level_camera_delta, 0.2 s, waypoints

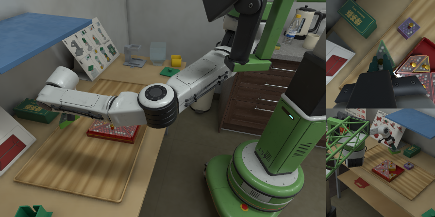R -379 532 629, -34 85 39, 77 1 64, 17. Base. Camera 667, 2 63 78, 100 -4 0

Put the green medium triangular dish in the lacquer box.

R510500510500481500483 B500500500
